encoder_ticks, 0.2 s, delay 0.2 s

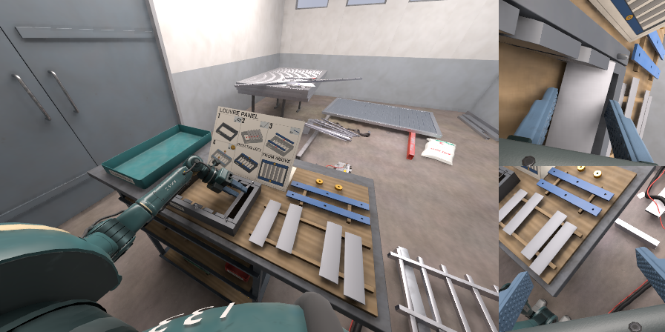R joints -7 55 51 123 -81 100 -19, 348 -391 289, 53 48 -70, 64 -77 -5, 110. L joints 30 36 -22 76 -91 74 6, 540 214 49, 22 -75 -62, -8 -65 76, 51. Torso joints 458. Base. Camera 111 28 539, 75 25 -61, 32 -95 0
1963,2674,2628,3442,1123,3184,1832,110,2394,2456,1797,2916,1009,2893,2115,51,458,0,0,2048

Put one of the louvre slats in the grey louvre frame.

1963,2674,2628,3441,1123,3184,1831,110,2405,2494,1819,3006,1004,2932,2199,56,458,0,0,2048
